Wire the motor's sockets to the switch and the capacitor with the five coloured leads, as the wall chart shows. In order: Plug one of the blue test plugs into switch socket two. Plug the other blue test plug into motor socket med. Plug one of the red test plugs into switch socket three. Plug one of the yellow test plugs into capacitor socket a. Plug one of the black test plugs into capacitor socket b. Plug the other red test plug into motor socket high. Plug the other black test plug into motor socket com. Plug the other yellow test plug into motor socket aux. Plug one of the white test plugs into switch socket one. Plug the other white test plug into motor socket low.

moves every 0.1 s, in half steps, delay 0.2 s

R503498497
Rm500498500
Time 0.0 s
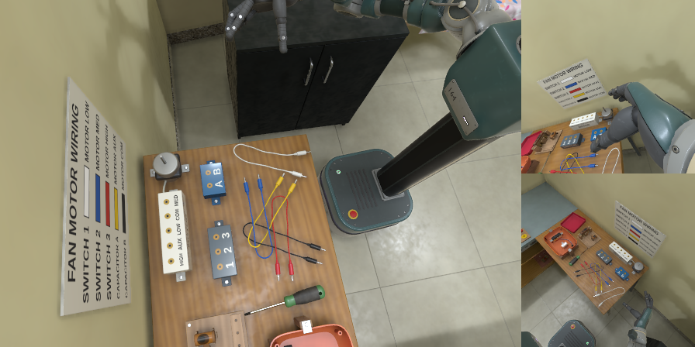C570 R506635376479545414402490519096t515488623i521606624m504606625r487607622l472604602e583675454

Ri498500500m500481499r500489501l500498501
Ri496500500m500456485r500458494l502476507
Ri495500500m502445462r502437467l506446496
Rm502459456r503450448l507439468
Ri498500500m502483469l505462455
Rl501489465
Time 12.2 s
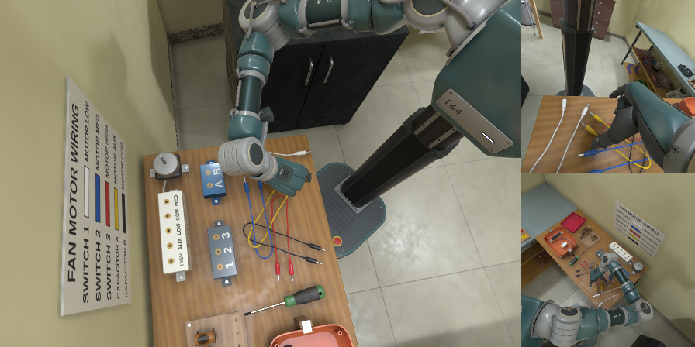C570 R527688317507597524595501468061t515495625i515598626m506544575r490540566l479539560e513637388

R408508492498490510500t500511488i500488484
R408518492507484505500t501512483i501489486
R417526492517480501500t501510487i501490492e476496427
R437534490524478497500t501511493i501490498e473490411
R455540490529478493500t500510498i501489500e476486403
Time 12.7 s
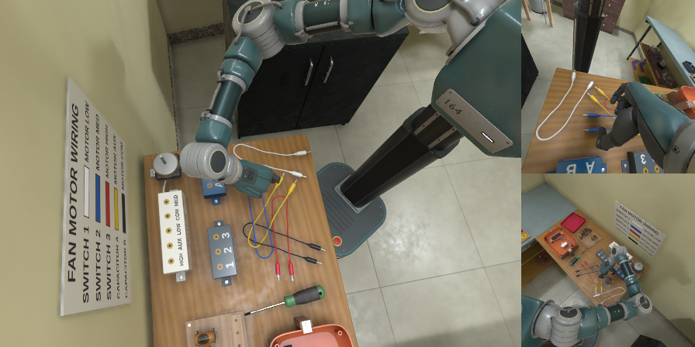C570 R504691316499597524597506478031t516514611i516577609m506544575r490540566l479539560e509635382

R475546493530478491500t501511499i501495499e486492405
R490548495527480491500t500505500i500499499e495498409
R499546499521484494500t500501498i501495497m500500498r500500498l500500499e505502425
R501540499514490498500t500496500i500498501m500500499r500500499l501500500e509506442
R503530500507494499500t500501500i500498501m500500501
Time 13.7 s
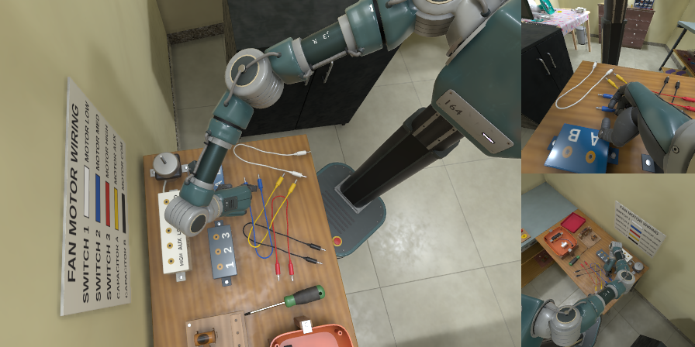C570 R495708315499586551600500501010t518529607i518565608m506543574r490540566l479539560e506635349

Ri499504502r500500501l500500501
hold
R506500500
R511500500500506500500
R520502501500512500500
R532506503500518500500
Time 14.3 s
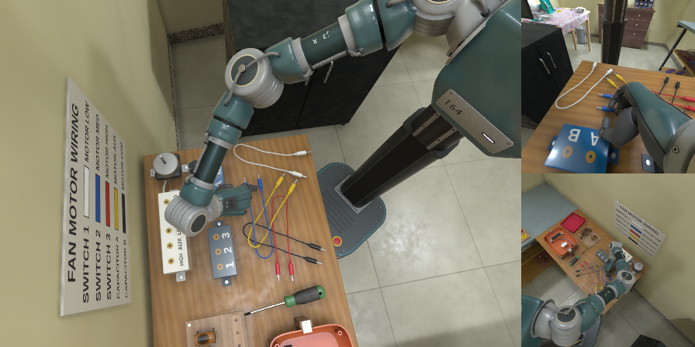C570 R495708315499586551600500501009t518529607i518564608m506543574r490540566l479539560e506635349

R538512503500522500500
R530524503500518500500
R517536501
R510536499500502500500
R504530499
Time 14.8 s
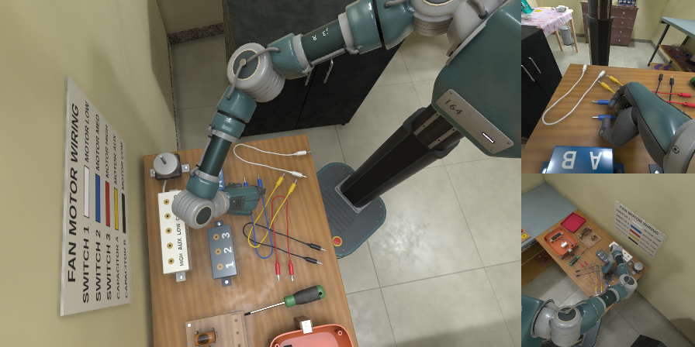C570 R502712316507586551599500486009t518529607i518564608m506543574r490540566l479539560e508638355

R501520501
R503512500
hold
hold
Rt499500500l500500499
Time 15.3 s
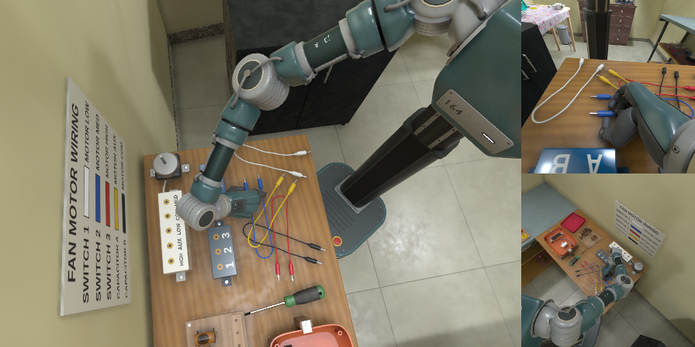C570 R502719315508586551599500485009t518529606i518564608m506543574r490540566l479539560e510640351

hold
hold
Rr500500499
R501500501t499504500i500496500
Rt499505500i500495500
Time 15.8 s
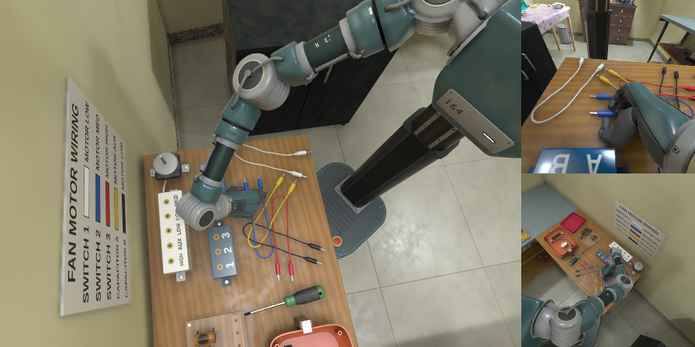C570 R502719315508586550599500485009t518529606i518564608m506543574r490540566l479539559e510640351

hold
Ri501495500r500500501
Ri501495500
Rt500498500i500499500
Rt500504498i500495497m500500498r500500498l500500499
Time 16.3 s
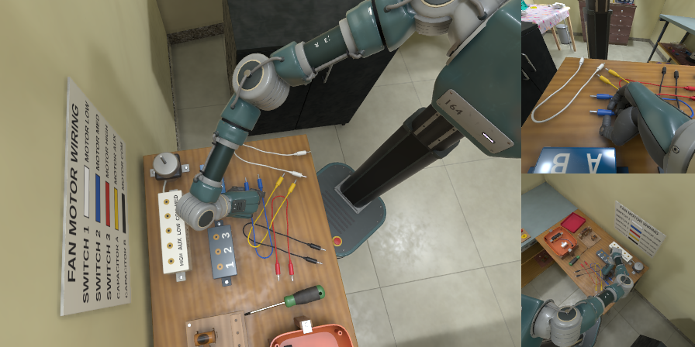C570 R502719315508586551599500485003t518534606i518560608m506543574r490540566l479539559e510640351

Rt501508496i502491495m500500497r500500497l501500497
Rt501510496i502490495m500500497r500500497
Rt501510495m500500497r500500497l501501497
Rm500500497r500500497
Ri501491496m500500497r500500497l500500498
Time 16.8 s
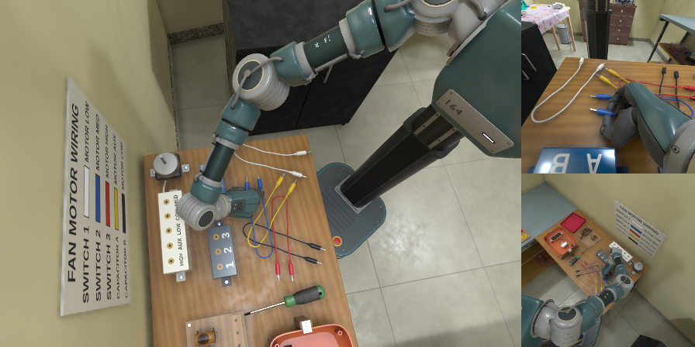C570 R502719315508586551599500485001t518534606i519556607m506543572r490540564l479539557e510640351

Rt500510495m500500497r500500497l500500498
hold
Rm500500497r500501497l500501498
R504496502t500512494i502489494m500500497l500501498
R504488502500502503500m500500497
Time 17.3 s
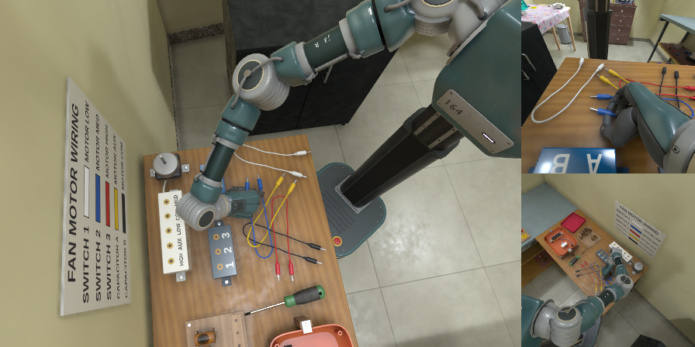C570 R502719315508586551599500485000t518535606i519556607m506543567r490540559l479540554e510640351

R507476502495504507500t501511495i502490495m500501498r499501499l500501499
R508464500491506514500t500507497i501493497m500501498r499501499l500501499
R513456502488510519500t500506497i501494497m500501499
R513452502483512523500i501494497r500501499e484468577
R513452502478514526500e487464580
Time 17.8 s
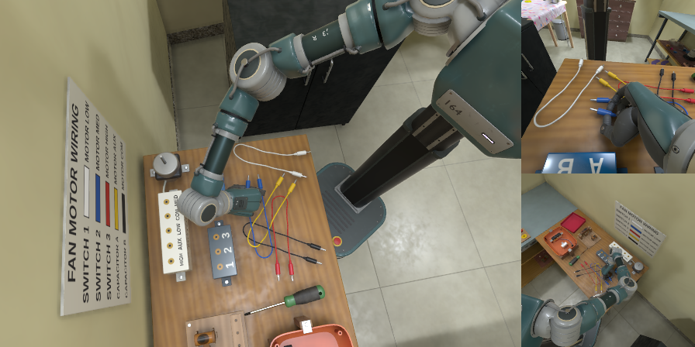C570 R503713315503588547598507482001t518535607i519556608m506544563r490542557l478542551e507637363

R513456499474516524500r500501499
R513460499472518523500
R513460499475518523500
R511458498475516523500
R509458495474516524500
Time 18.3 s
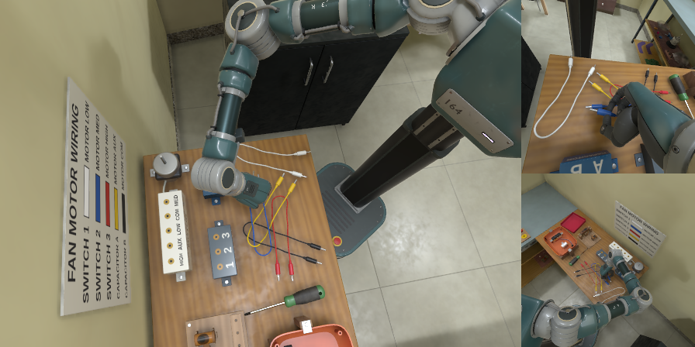C570 R505703315488595530592521467001t518534607i519556608m506545563r490543556l478542551e506630380

R507456490475518526500
R506454486476518527500
R502456479476516527500
R497458470476514527500
R490462460476514527500
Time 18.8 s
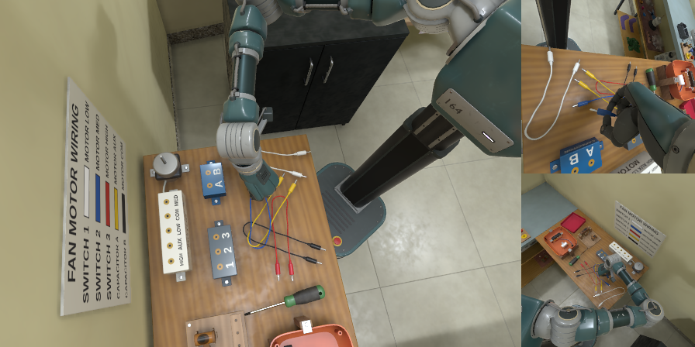C570 R505691312469594511579532447001t518534607i519556608m506545563r490543556l478542551e508622395

R488468451475514529500
R483476443475512529500
R477484437473510527500
R473490432471510527500
R469496431471510527500t501508496i502493496
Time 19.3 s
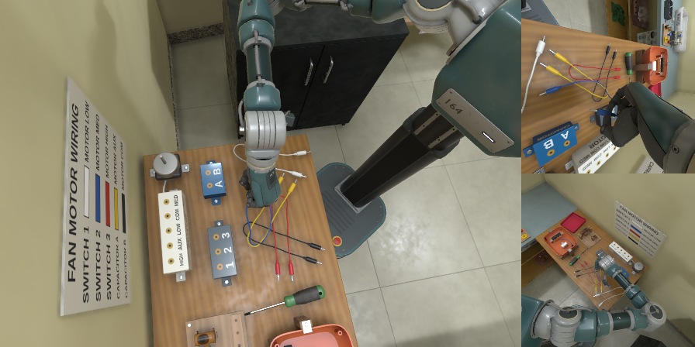C570 R500681299444583495560536429001t518534607i519556608m506545563r490543556l478542551e509624396

R466502433471512524500t501509496i502492496
R465506435468512521500t501510495i502491495
R466510439465512518500t501511494i501489494
R467510443465514516500t501513493i501488493
R469516452465516513500
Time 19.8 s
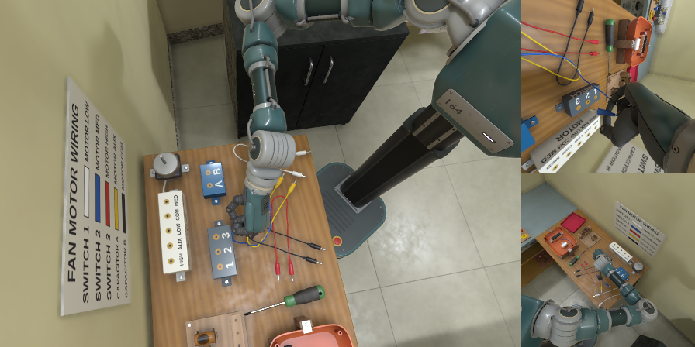C570 R491680282428567483546528416001t518535607i520556608m506545563r490543556l478542551e511632390

R472524461465518513500
R478536474467518511500
R486546485471516510500
R493550495476514509500
R497550503481510509500
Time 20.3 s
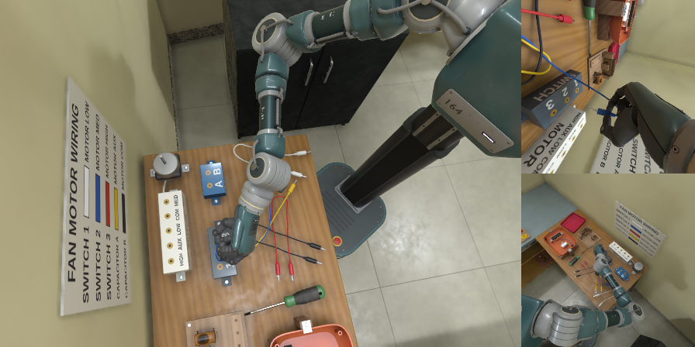C570 R482685270418551475531504405001t518535607i519556608m506545563r490543556l478542551e522649385

R500540506490506507500t501512494i501490494
R501524504496502504500t501510495i501491495r500501500
R501510501t500506497i501494497
hold
R503500500
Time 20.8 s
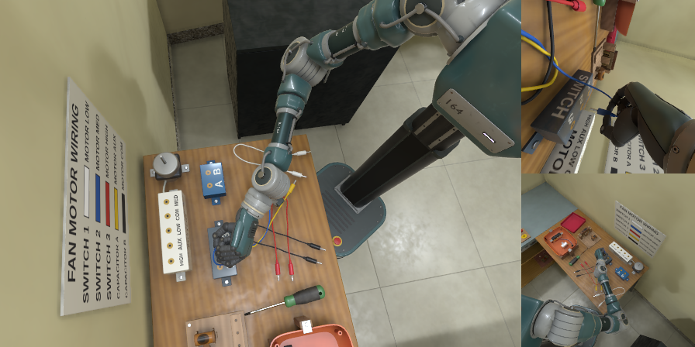C570 R481696270413543475524492403001t518535607i519556608m506545563r490543556l478542551e540663383

hold
hold
hold
R501504499496500498500
R500508497494500497500
R501510499494500497500
